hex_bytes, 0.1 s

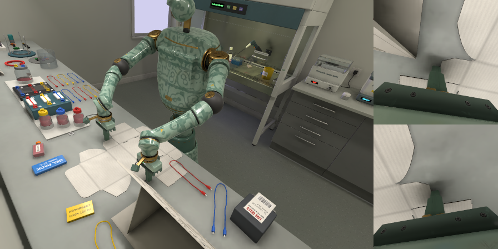R -337 692 832, -2 100 1, -74 -2 68, 0. L -75 692 589, 1 100 0, -74 1 67, 0. Base. Camera 705, 7 55 83, 99 -13 0

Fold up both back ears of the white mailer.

7E884F800800800800FFF7EE84C804800800800FFF800800800
